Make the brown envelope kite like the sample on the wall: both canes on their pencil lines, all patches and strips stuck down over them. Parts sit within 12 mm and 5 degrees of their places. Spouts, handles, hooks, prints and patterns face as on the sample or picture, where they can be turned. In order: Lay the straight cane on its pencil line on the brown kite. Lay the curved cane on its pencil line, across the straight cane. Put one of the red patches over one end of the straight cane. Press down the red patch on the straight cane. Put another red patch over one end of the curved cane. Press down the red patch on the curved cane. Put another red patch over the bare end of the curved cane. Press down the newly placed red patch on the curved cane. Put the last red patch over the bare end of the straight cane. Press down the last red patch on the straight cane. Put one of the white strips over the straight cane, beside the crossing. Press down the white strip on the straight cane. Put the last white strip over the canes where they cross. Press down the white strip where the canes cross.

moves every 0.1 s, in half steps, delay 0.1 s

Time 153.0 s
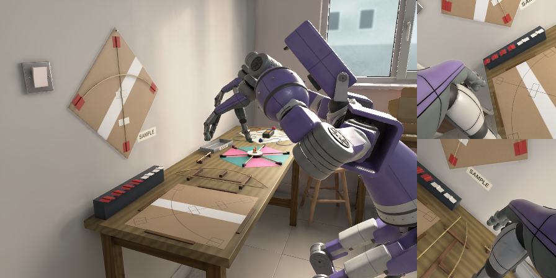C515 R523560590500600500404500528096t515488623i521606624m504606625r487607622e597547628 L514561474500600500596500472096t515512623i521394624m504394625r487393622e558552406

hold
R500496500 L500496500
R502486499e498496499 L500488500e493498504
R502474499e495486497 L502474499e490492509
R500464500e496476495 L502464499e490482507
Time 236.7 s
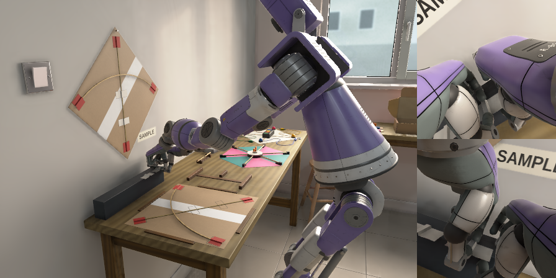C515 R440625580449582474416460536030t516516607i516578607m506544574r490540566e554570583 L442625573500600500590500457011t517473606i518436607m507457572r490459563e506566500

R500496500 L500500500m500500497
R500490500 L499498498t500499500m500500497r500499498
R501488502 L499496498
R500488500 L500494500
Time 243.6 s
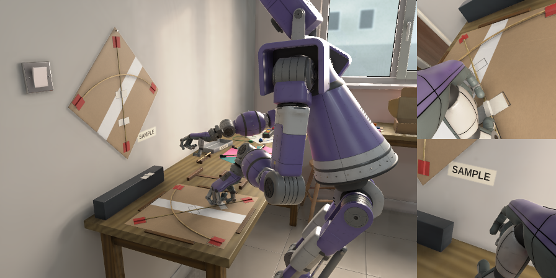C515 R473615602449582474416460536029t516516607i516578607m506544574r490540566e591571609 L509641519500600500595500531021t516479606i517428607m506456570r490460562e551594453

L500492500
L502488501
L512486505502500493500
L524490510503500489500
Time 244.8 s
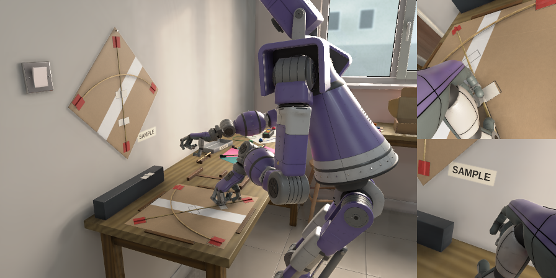C515 R474615601449582474416460536029t516516607i516578607m506544574r490540566e591571609 L515641522508600503595491531022t516480607i517429603m506456574r490460566e554594455

L506510500e493500498
L506502498i499497505
L504496499i499497505
L503490497i499497505
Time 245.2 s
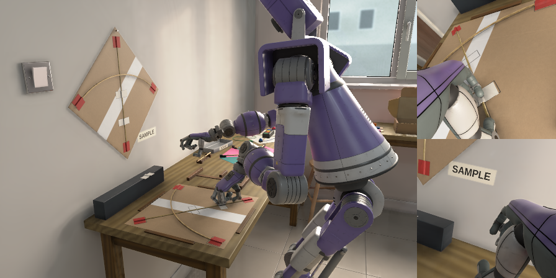C515 R474615602450582474416460536029t516516607i516578607m506544574r490540566e591571609 L515641522509600503595491531022t516480607i517428605m506456574r490460566e553594455

L505490488i498496505
L507494479
L506502478i500499500
L507508479i500501499
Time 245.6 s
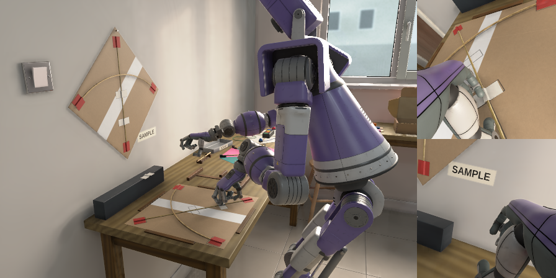C515 R473615602449582474416460536029t516516607i516578607m506544574r490540566e591571609 L517639520510599503595490531024t516480607i516425610m506456574r490460566e553594453

L504514486i501502498
L501518496i500502498
L500520500
L502518501
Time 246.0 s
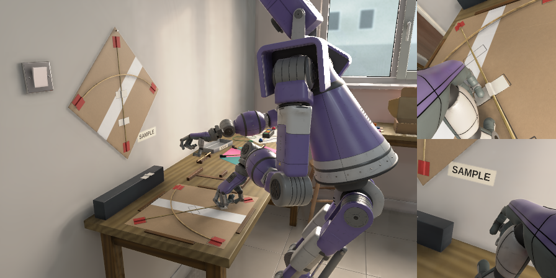C515 R473615602449582474416460536029t516516607i516578607m506544574r490540566e591571609 L517641517510599503595490531023t516480607i516426608m506456574r490460566e554593450

L502516501
L504514501i500499502
L504504501
L504494501
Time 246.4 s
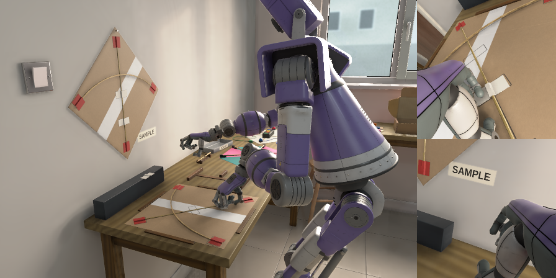C515 R474615602449582474416460536029t516516607i516578607m506544574r490540566e591571609 L517642517508600503595491531022t516480607i517428605m506456574r490460566e555593450

L502486501i499498503
L501480504i499499502
L496484514i500500501
L489494528i500501500
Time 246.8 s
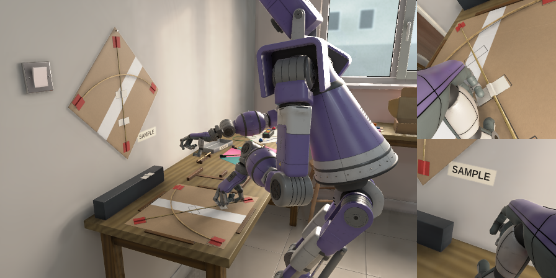C515 R473615602449582474416460536029t516516607i516578607m506544574r490540566e591571609 L517639517510599503595490531024t516480607i516426608m506456574r490460566e555594450

L485502542i500501499e482506540
L484508546
L489516534
L496522516
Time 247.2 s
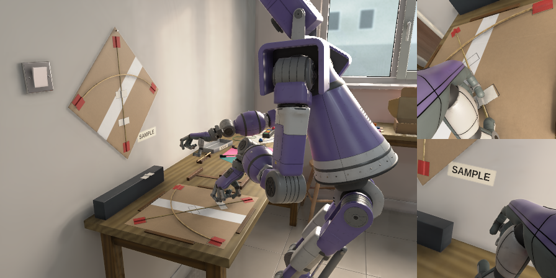C515 R473615602449582474416460536029t516516607i516578607m506544574r490540566e591571609 L515639525510599503595489531023t516480607i516427608m506456574r490460566e552595457

L501520502
L502518499
hold
hold
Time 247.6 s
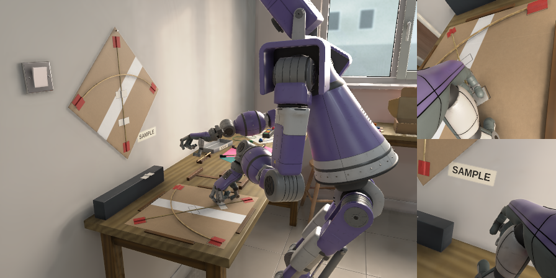C515 R474615601449582474416460536029t516516607i516578607m506544574r490540566e591571609 L514642527509600503595490531022t516480607i517428605m506456574r490460566e552595459

Li499497504
hold
R498500501 Li499496505
R492502494 L502506501i499497504
R483504484 L502498501i499496504
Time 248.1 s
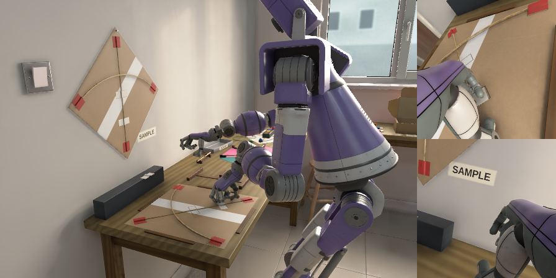C515 R474615601449582474416460536029t516516607i516578607m506544574r490540566e591571609 L514642527508600504595491531022t516480607i517428606m506456574r490460566e552595459

R470508469 L498484501499502496500i499496504
R460510453 L492466502499504498500
R450514439 L474452509500508500500i500499501
R442516433e447536430 L452450515501512502500i500502498e454496513
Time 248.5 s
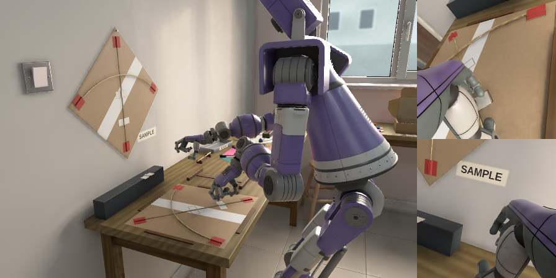C515 R467617594450582474416460536029t516516607i516578607m506544574r490540566e586574604 L513637527509600503595490529024t516480607i516424610m506456574r490460566e552595460

R439518430e444534418 L424456525501520502500i501502498e434492516
R441520429 L403462531501526502500e424486519
R441516429 L390464537501530504500i500501499e419480523
R439516430e438508411 L382466539501532504500e415474524
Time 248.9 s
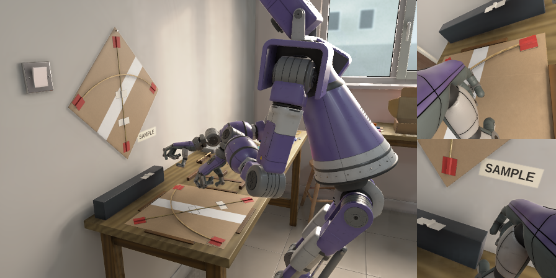C515 R454621580450582474416460536029t516516607i516578607m506544574r490540566e574580589 L496628533508600502599492514024t516480607i517426608m506456574r490460566e540593464

R445514437e445506407 L381468542501532504500e418468525
R453514445e452498416 L381468542502532506500e420464527
R466510460e464494439 L378468540502534506500
R481506476e477494463 L382472539502532506500
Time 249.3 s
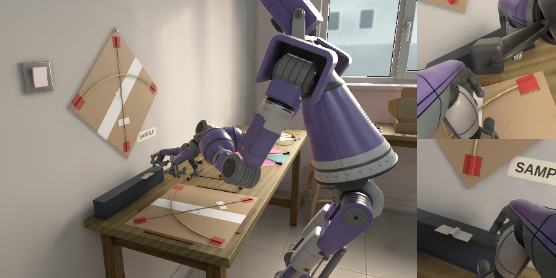C515 R444623568450582474416460536029t516516607i516578607m506544574r490540566e562581572 L474622541506600500600494494023t516480607i516427608m506456574r490460566e522587469

R491504490e490496480 L380480540502532506500
R497502497e496498493 L381490542502532506500
Re499500498 L392504537502530506500
L409510532502524506500
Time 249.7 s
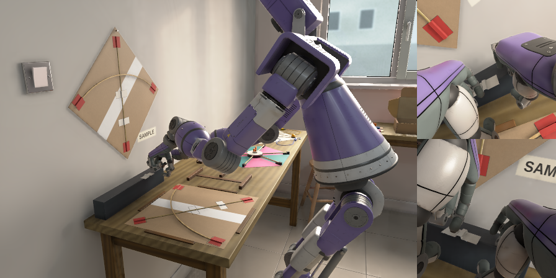C515 R441624565450582474416460536029t516516607i516578607m506544574r490540566e559580567 L447617551502600499595498469023t516480607i516427608m506456574r490460566e508577476

L434512523501518504500
L457510516501512502500
L481508505501506502500
L494504502
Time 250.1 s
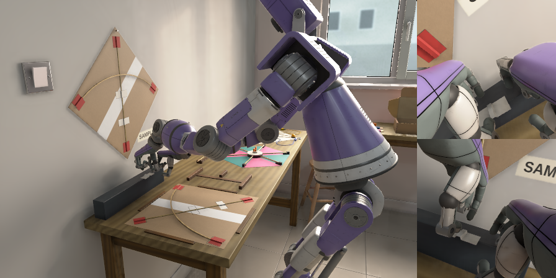C515 R441624565449582474416460536029t516516607i516578607m506544574r490540566e559580567 L434619555500600499591499458023t516480607i516427608m506456574r490460566e502569484

hold
hold
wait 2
L501502502
hold
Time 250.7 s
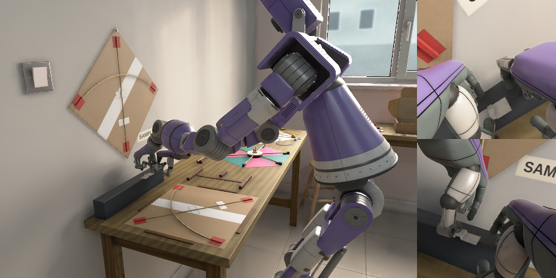C515 R441624565449582474416460536029t516516607i516578607m506544574r490540566e559580567 L434619555500600500590500457023t516480607i516427608m506456574r490460566e502569484

hold
hold
R493502496 L502508499
R483502490 L501518498
R473504485 L501524498
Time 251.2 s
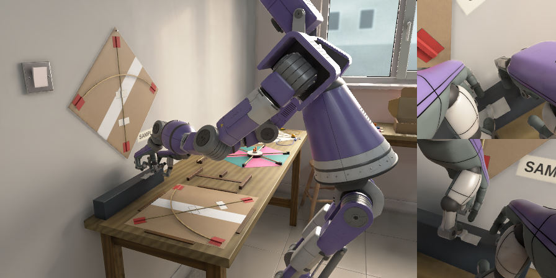C515 R441624565449582474416460536029t516516607i516578607m506544574r490540566e558579567 L434620555500600500590500457023t516480607i516427608m506456574r490460566e502569485

R468506484 L499522498
R467504486 L500516500
R474502495 L500510500
R481502499
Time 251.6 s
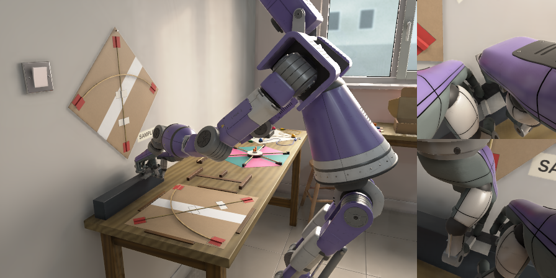C515 R434625562449582474416460536029t516516607i516578607m506544574r490540566e550573565 L434625555500600500590500457023t516480607i516427607m506456574r490460566e503570485

R488502501
R492500502
hold
hold
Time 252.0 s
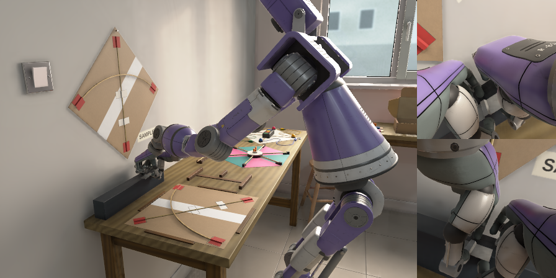C515 R431625562449582474416459536029t516516607i516578607m506544574r490540566e544567564 L434625555500600500590500457023t516480607i517427607m506456574r490460566e503570485

Lt500497500i500502501
Lt501495500i501504501
hold
Lt501497500i501505501
Lt500498500i500505501
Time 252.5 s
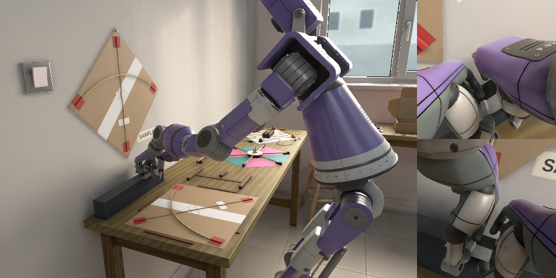C515 R431625562449582474416460536029t516516607i516578607m506544574r490540566e544567564 L434625555499600500590501457018t517476607i517430607m506456574r490460566e503570485

hold
Lt500498500i500505500
Lt500497500i500505500
Li500500501
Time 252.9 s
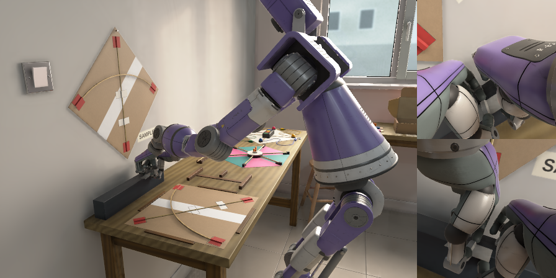C515 R431625562449582474416460536029t516516607i516578607m506544574r490540566e544567564 L434625555499600500590501457013t517474607i517434608m506456574r490460566e503570485

Lt500501499i500501500
Lt500499499i500503499m500500498r500500498
Lm500500497r500500497
Lt501498499i501504499m500500497
R500496500 L501500498m500500497r500500497
R500490500e509508510 L499498498t500498499m500500497r500500497
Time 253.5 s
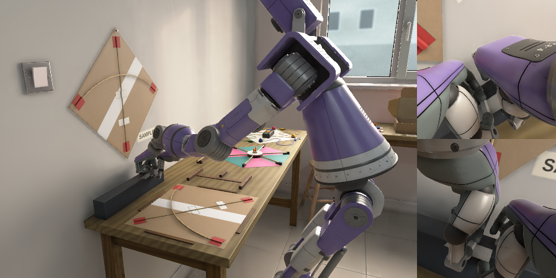C515 R431625562449582474416460536029t516516607i516578607m506544574r490540566e544567564 L434625555500600500590500457011t517472606i518436607m507456571r490460563e503570485

R500488500 L500496500m500500497
R500486500 L500494500t499499500m500500497r500499498
R499488498
R499488496 L500494500
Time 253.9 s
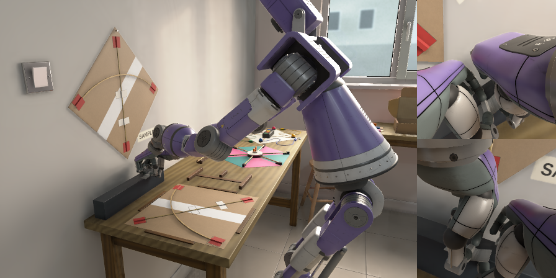C515 R431623562450582474416460536029t515516607i516578607m506544574r490540566e546569566 L434624555500600500590500457010t517471606i518436608m507456568r490460560e502570485

R499490496 Lt500499499r500499499
R499490496
R499488496 L500494500t500497499i500505498
R499490496 L499494498
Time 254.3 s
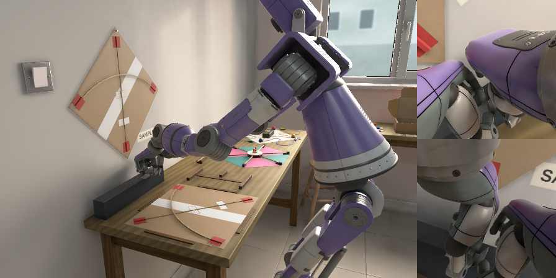C515 R431621561449582474416460536029t515516607i516578607m506544574r490540566e547569566 L434623555500600500590500457010t517471606i518436608m507456567r490458559e502570485

R499492498 L500494500
R502494501 L500492500
R506496507 L502492499
R512500513 L501492498
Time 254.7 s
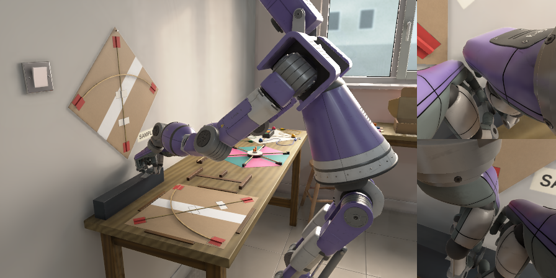C515 R431619561449582474416460536029t515516607i516578607m506544574r490540566e548571565 L434622555500600500590500457010t517472607i518436608m507456567r490458559e502570485

R523502523 L503494497
R533502528 L501490498
R537502527 L501490498
R533502522e536520531 L501492498
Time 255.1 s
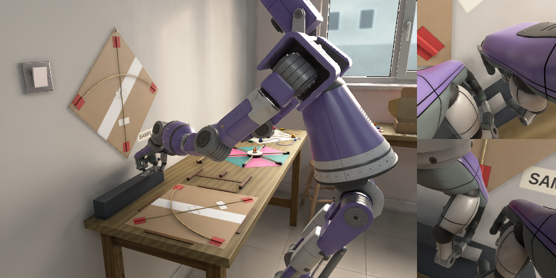C515 R436619565449582474416460536029t515516607i516578607m506544574r490540566e553575568 L434620554500600500590500457010t517472607i518436608m507456567r490458559e502570484

R520502511e521510523
hold
hold
hold
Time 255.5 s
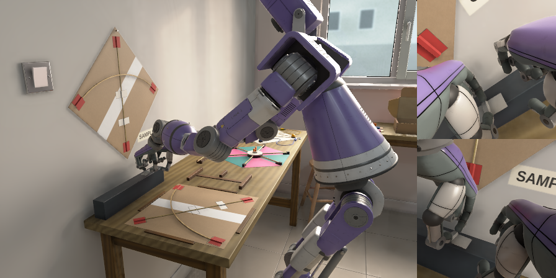C515 R440619568449582474416460536029t515516607i516578607m506544574r490540566e558578573 L435619554500600500590500457010t517472607i518436608m507456567r490458559e502570483

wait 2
R510496507 L510500493500494500500
R525490516 L524498481500488500500
R549484528 L546500464500480500500
R568474537 L563502451500474500500
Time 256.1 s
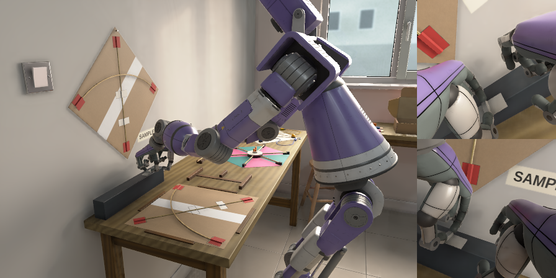C515 R442618569450582474416460536029t515516607i516578607m506544574r490540566e561579574 L437619552500600500592500461010t517472607i518436608m507456566r490458559e503572481

R588470546 L578512439500466500500
R601464555 L588518428500460500500e554546439
R605462558 L591526423499458498500
R607460557 L592532420499458498500
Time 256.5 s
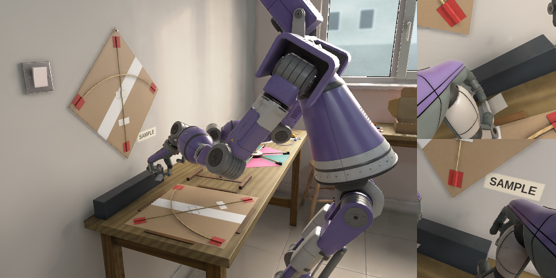C515 R459612578449582475416459536029t515516607i516578607m506544574r490540566e579585584 L451621540499600500599501483010t517472607i518436608m507456566r490458559e512581469

R605462558 L587538419499458498500
R603464556e603476556 L587540419498458499500
R594466553 L583540425498462499500
R581470544 L575540433498468501500e563516457
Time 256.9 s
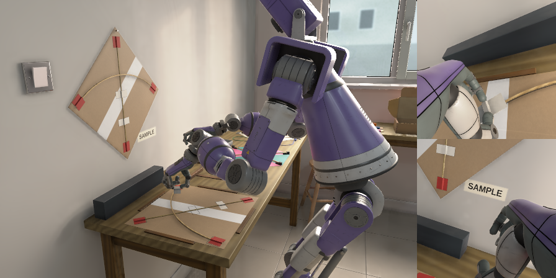C515 R481604590449582475416459536029t515516607i516578607m506544574r490540566e601582597 L470628523500600501599500512010t517472607i518436608m507456566r490458559e527588458

R557480534 L556538449500476500500e549510466
R538488523 L541536461499484498500e537506475
R517494510 L523526479499492498500e521502488
L512518490
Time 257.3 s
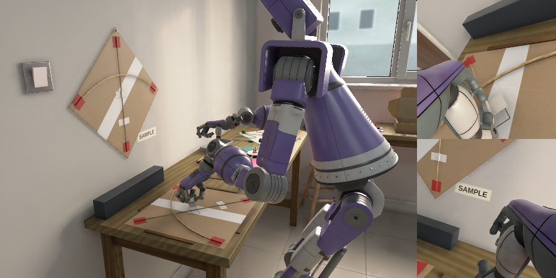C515 R495600597449582474416460536029t515516607i516578607m506544574r490540566e614576604 L482635512500600501595500530010t517472607i518436608m507456566r490458559e538591450

L503510497
hold
hold
hold
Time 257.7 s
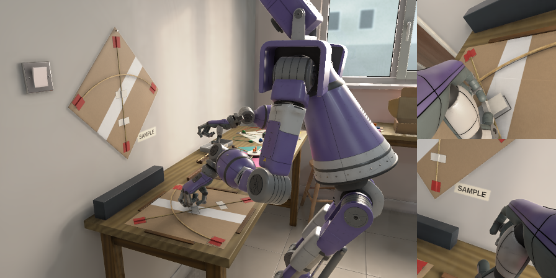C515 R495599597449582474416460536029t515516607i516578607m506544574r490540566e615576604 L483638511500600500595500531010t517472607i518436608m507456566r490458559e539591449

hold
hold
L500498500
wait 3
L500506500
L500514500
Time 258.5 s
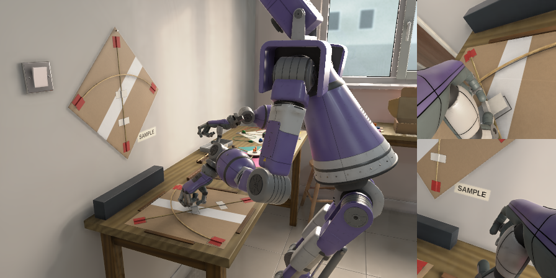C515 R495599597449582474416460536029t515516607i516578607m506544574r490540566e615576604 L483637511500600500595500531010t517472607i518436608m507456566r490458559e539591449

L500516500
L500512500
L500510500
L500508500
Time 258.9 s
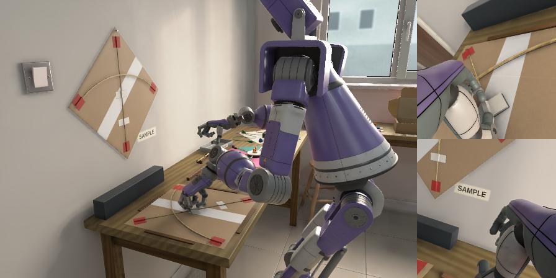C515 R495599597449582474416460536029t515516607i516578607m506544574r490540566e615576604 L483640511500600500595500531010t517472607i518436608m507456566r490458559e540591449

L500506500
Lt500498498i501503499
Lt500499500i500501500
Lt500501500i500499500
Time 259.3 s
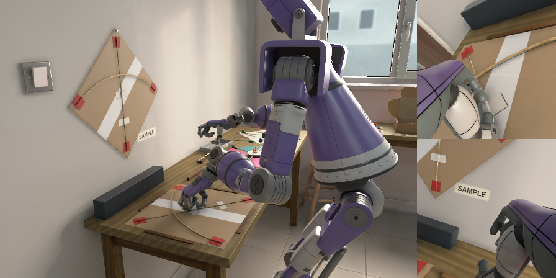C515 R495599597449582474416460536029t515516607i516578607m506544574r490540566e615576604 L483641511500600500595500531010t517472607i518436608m507456566r490458559e540591450

Lt500502500
Lt500503500i500498500
Lt500503500i500497500
Lt499507502i499492500m500500501r500500501
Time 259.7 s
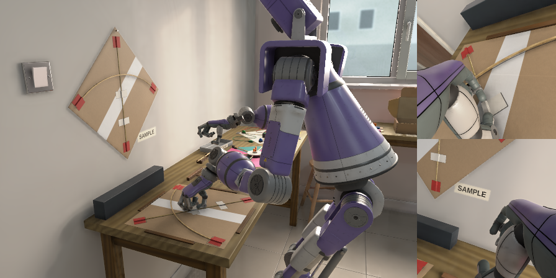C515 R495599597450582474416460536029t515516607i516578607m506544574r490540566e615576604 L483641511500600500595500531012t517473606i518435607m507456566r490458559e540591450

Lt499509501i499490500m500500504r500501504
Lt499509501i499490500m500500506r500501505
Lt499507499i499496500m500500506r500501505
Li499500500
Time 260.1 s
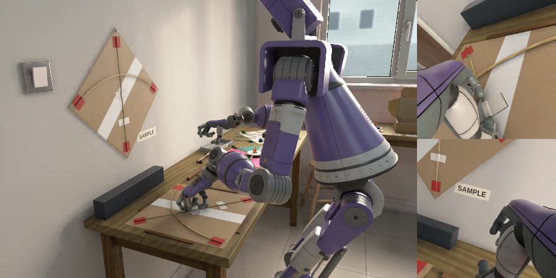C515 R495599597449582474416460536029t515516607i516578607m506544574r490540566e615576604 L483641511500600500595500531024t516480607i517426607m507456570r490459562e540591450

L502498499t500499499i500501500r500501502
L502496499t500495499i500503499m500500499r500500499
L500496500m500500497r500500497
hold
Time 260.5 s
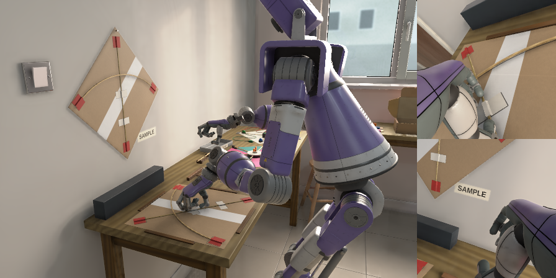C515 R495599597450582474416460536029t515516607i516578607m506544574r490540566e615576604 L483641511500600500595499531026t516482606i516425607m507456574r490460565e540591450

Lt501501501i500500501m500500502r500500502
Lt500501501i500501501m500500503
L500498500i500499501
L500492500
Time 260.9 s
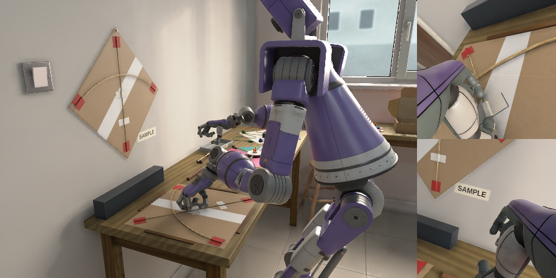C515 R495599597449582474416460536029t515516607i516578607m506544574r490540566e615576604 L483640511500600500595500531022t516479606i517427607m507456573r490460565e540591450

L502488499i500499500
L512486505501498496500t501500500
L523490508503496489500
L530500510504496486500
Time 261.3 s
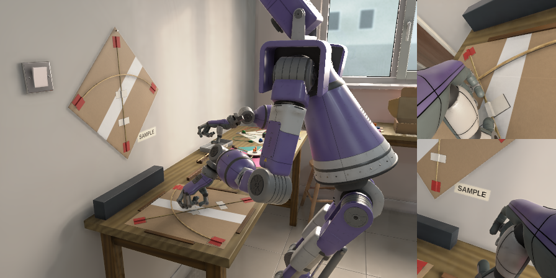C515 R495599597449582474416460536029t515516607i516578607m506544574r490540566e615576604 L484638511501600501595499532023t516479607i517426608m507456574r490459566e540591450

L527512509505498488500
L518522505
L507526502501500496500
L501522502
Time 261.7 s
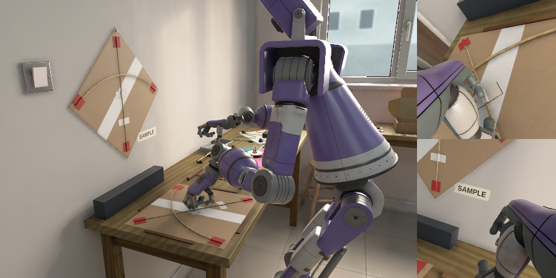C515 R495599597449582474416460536029t515516607i516578607m506544574r490540566e615576604 L490640513509600504594490533023t517479607i517427607m507456574r490459566e543592451

L502522501
L504522501i500499503
L505518503i500499503
L505512503i499498504
